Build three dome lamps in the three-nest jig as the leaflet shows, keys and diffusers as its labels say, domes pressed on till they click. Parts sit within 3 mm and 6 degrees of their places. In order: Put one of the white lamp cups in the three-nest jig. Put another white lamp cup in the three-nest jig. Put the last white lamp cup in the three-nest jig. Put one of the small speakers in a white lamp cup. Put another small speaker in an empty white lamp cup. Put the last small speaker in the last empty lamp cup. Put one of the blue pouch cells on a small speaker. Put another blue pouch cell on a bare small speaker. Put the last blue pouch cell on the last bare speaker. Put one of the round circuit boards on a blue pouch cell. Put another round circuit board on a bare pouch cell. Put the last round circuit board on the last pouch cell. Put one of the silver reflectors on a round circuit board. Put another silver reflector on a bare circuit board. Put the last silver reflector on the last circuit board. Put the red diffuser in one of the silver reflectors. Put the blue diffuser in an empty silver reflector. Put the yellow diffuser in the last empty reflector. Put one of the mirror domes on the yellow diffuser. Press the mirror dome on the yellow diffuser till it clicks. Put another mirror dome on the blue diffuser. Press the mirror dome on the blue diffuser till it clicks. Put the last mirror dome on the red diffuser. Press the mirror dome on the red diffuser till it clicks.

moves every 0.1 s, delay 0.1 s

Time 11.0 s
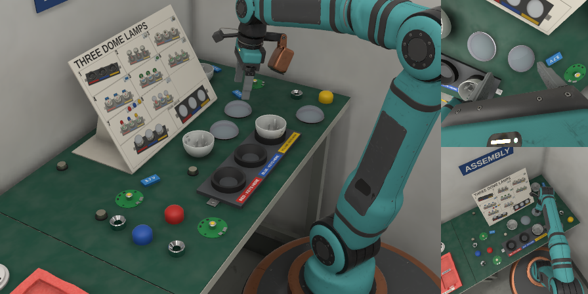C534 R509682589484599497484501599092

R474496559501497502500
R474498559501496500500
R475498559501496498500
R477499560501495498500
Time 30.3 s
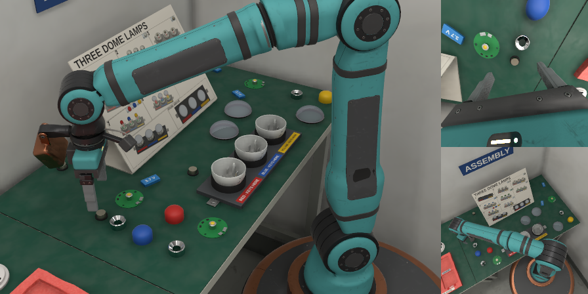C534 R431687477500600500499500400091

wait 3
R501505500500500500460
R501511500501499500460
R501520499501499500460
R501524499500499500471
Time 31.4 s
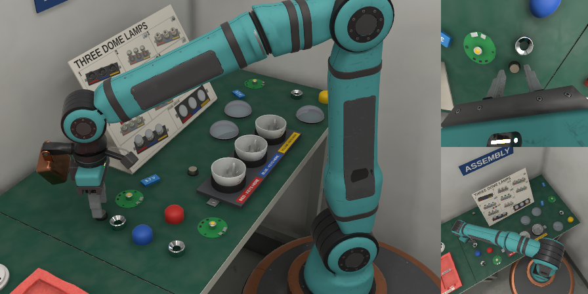C534 R431699477500600500500500400039

R501504500
hold
hold
hold
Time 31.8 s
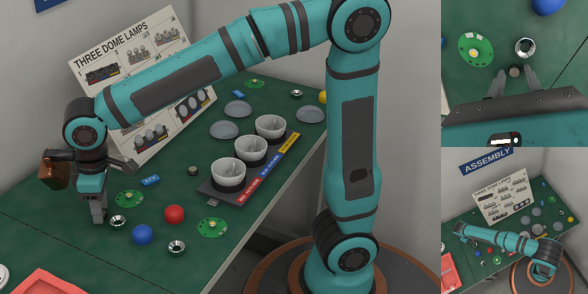C534 R431701477500600500500500400039

hold
hold
R501498500500500500475
hold
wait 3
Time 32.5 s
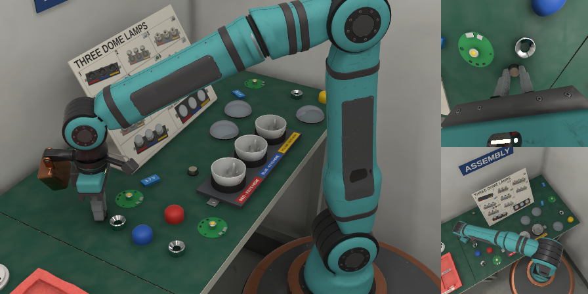C534 R431701477500600500500500400020

R501499500500500500493
R502494500500500500504
R502486500
R505474501500498500500
R511464504500496500500
R523458508500491500500
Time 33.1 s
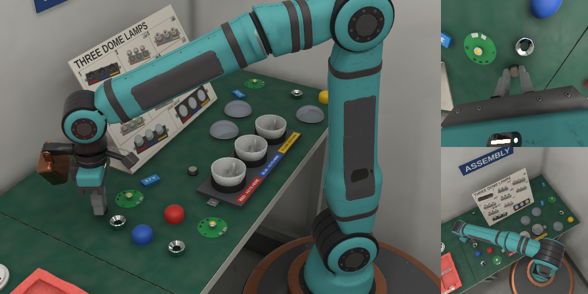C534 R433694478500600500502500400020

R537457514500485500500
R547462518500480500500
R553471520500478500500
R554480520500478500500
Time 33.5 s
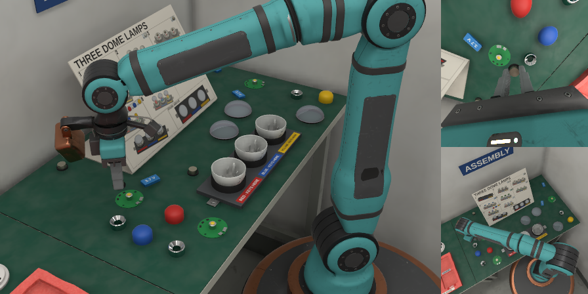C534 R447680483500600500523500403020

R555486520500477500500
R554491520500477500500
R555495521500477500500
R554498521500477499500
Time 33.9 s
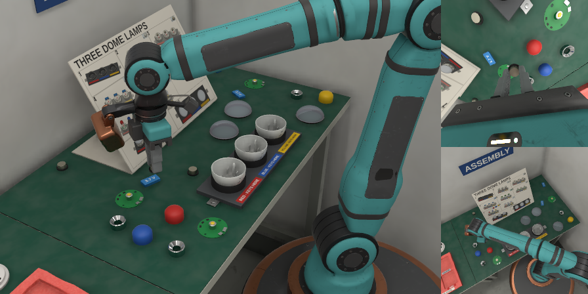C534 R464677489499600500546500411020

R555499521500477499500
R554501520500477500500
R554502520500477500500
R551504519501479500500
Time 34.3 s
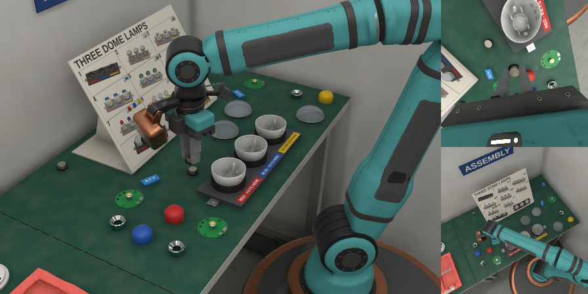C534 R483677496500600500570500428020

R546506517501481499500
R537508513501485499500
R527509509500489500500
R516510506500493500500
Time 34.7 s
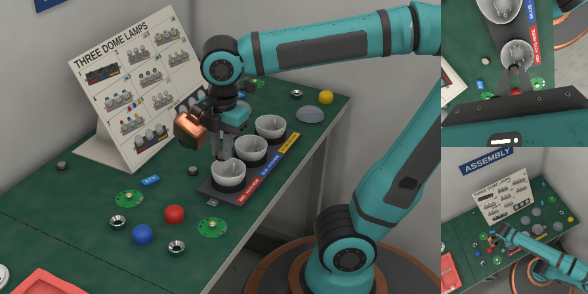C534 R500680502500600500585500447020

R507510502
R502508500
hold
R500501500
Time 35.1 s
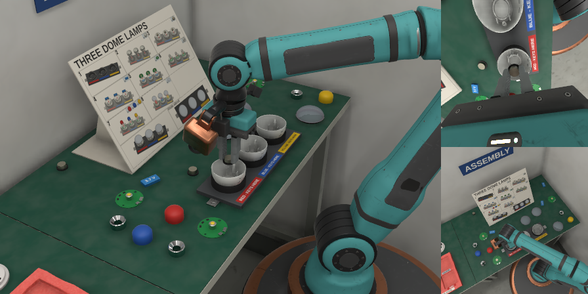C534 R502683503500600500586500449020

hold
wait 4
R499500499
hold
hold
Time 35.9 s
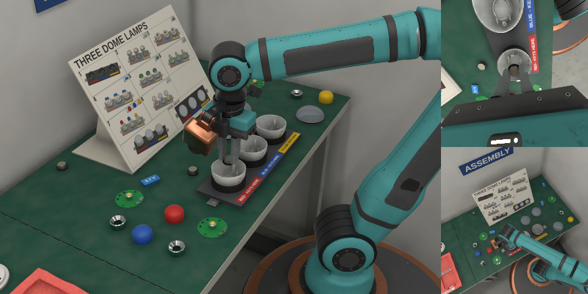C534 R501684503500600500586500449020

hold
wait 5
R501506499
R501514499
R501524499
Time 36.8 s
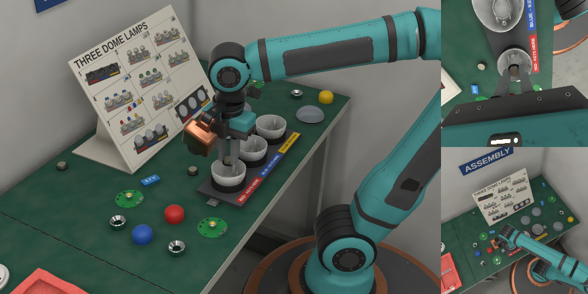C534 R502686503500600500586500449020

R500528499
R500525499
R500519499
R500513500
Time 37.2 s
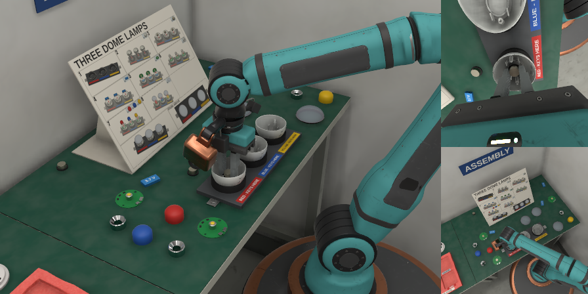C534 R501694503500600500586500449020

R500509500
R500505500
hold
hold
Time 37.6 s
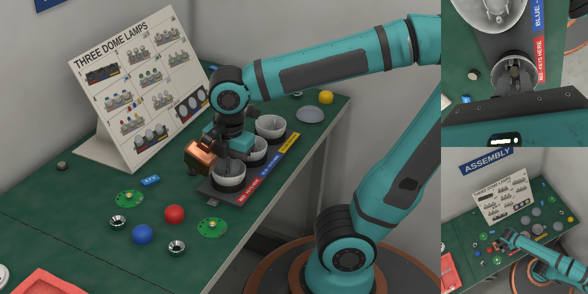C534 R501697503500600500586500449020

R501501499500500500510
R501501499500500500504
hold
hold
hold
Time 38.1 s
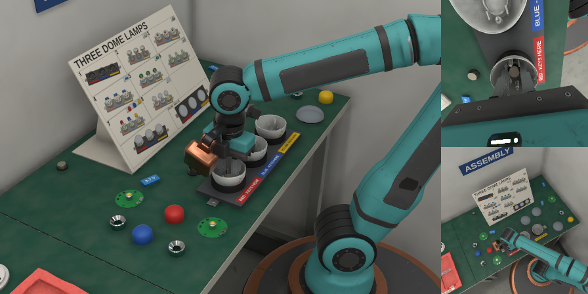C534 R502697503500600500586500449024

hold
R500495500
R500487500
R500477500
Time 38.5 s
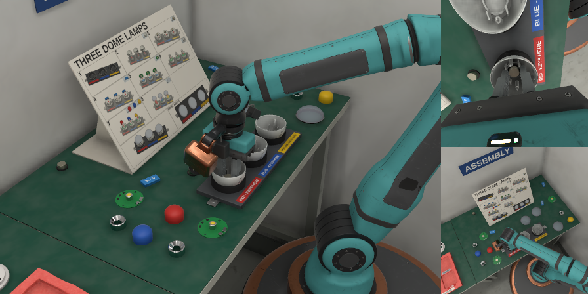C534 R502696503500600500586500449024

R499469499
R496468502
R488473507
R478482514
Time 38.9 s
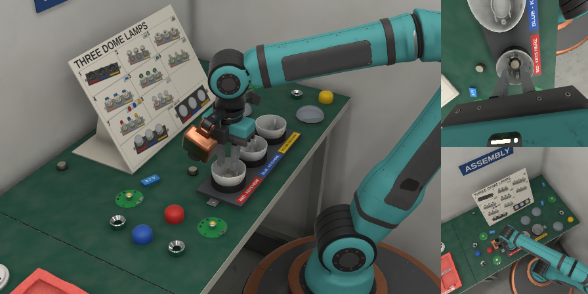C534 R501687504500600500586500449024

R466490520
R460496524
R459499525
R466502522
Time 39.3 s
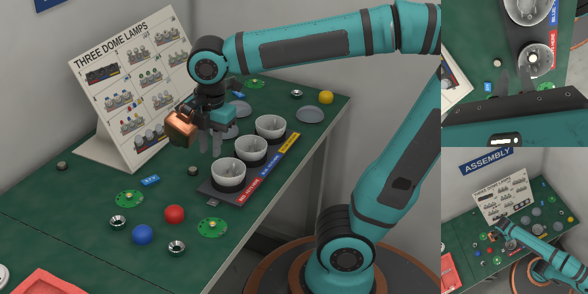C534 R487683512500600500586500449024

R476506515
R487509508
R494510503
R499508501
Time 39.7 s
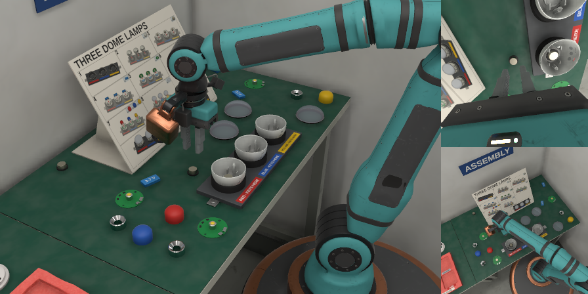C534 R481686516500600500586500449024

hold
hold
hold
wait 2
R500507499500500500515
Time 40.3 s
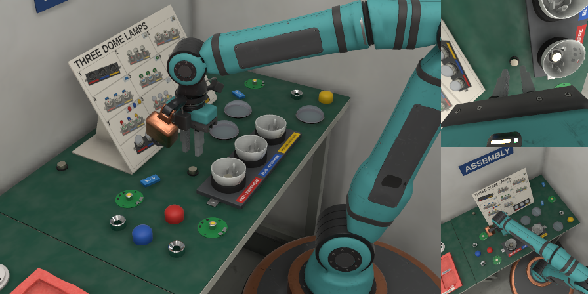C534 R481687517500600500586500449024

R500516499
R499528499
R500532500
R500529500
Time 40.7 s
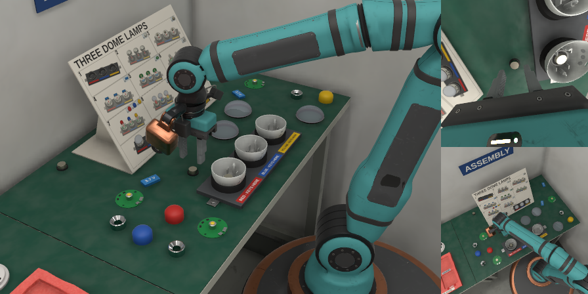C534 R480695517500600500586500449039

R501520500
R501510499
hold
hold
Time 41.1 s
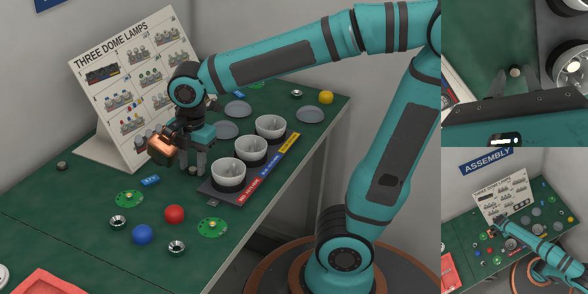C534 R480701517500600500586500449039

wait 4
R501498500
hold
hold
hold
R501499499500500500476
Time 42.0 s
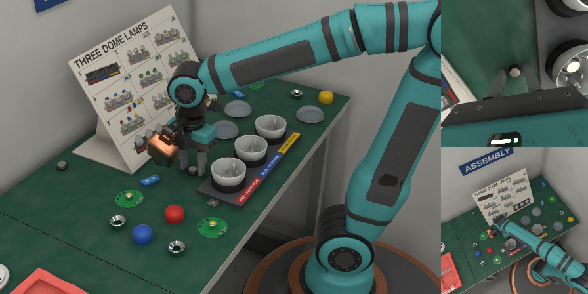C534 R480701517500600500586500449039

hold
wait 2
R501498500
R501492500500500500493
R501484500500500500504
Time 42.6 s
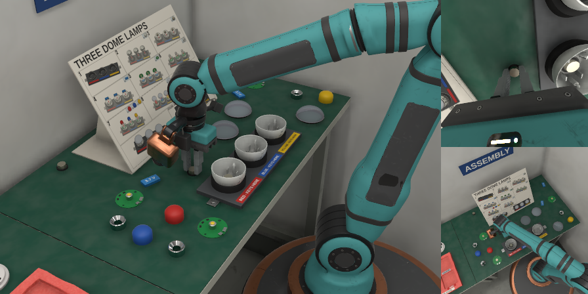C534 R480701517500600500586500449020

R503472500
R508462502
R518456505
R528456509
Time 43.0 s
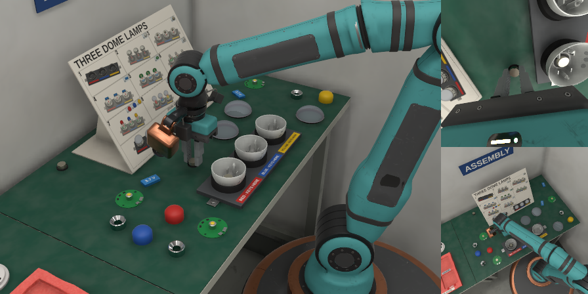C534 R482691517500600500586500449020

R540464512
R548474515
R554486516
R555495517
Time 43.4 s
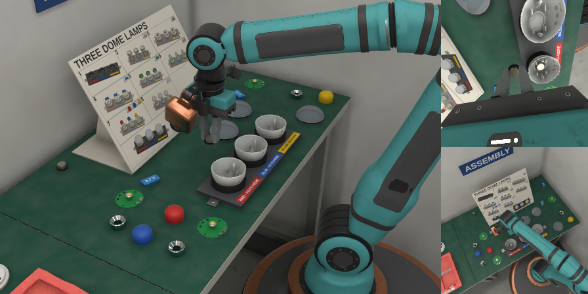C534 R496679521500600499586500449020

R550501515
R542505513
R529508509
R518511506
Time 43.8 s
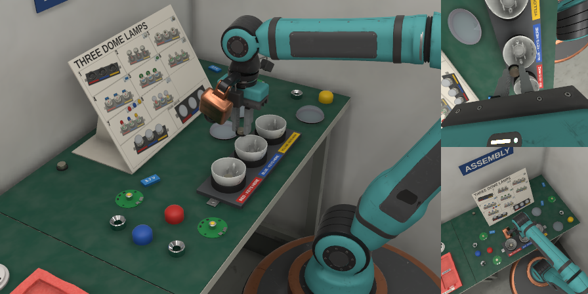C534 R513679526499600499586500449020

R508511503
R502510501
hold
hold
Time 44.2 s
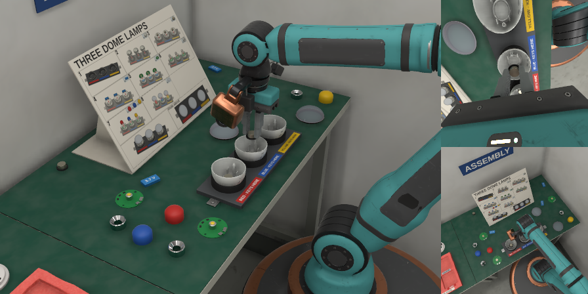C534 R516682528500600500586500449020

hold
hold
hold
R500500499
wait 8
R500507500
R500515500
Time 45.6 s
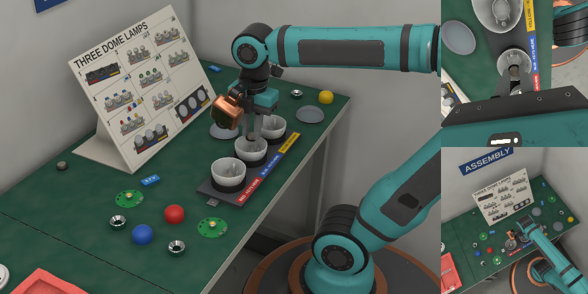C534 R516684527500600500586500449020

R500524500
R500527500
R500525500
R500519500
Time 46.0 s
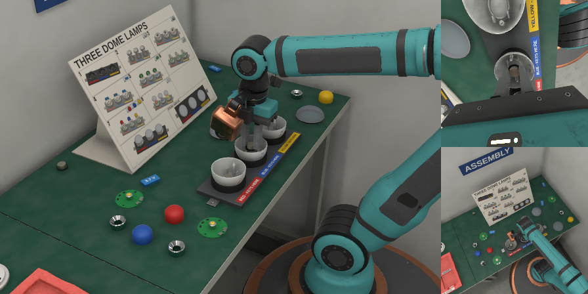C534 R516693528500600500586500449020

R500513500
R500509500
hold
hold
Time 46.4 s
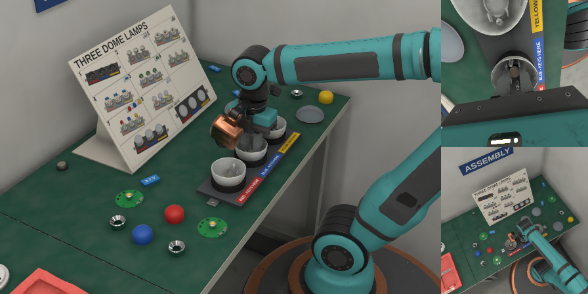C534 R516697528500600500586500449020

R500500499
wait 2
R500500500500500500510
R500500500500500500504
hold
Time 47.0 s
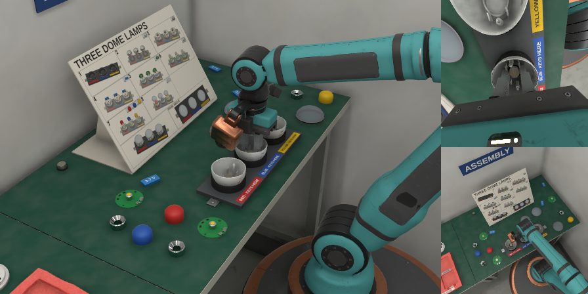C534 R516697528500600500586500449026

hold
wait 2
R500495499
R500488499
R500480499
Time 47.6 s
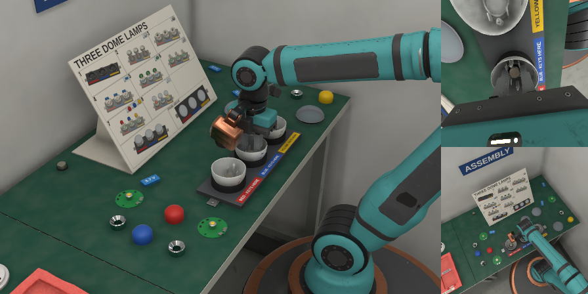C534 R516696528500600500586500449024

R500474500
R496476499501499500500
R487482498502497499500
R475489496503495498500
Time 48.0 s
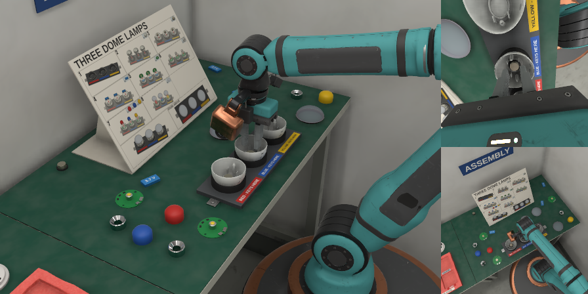C534 R515688527500600501586500450024

R462492494504493498500
R452493491505491498500
R444492488505489498500
R440492487506489497500
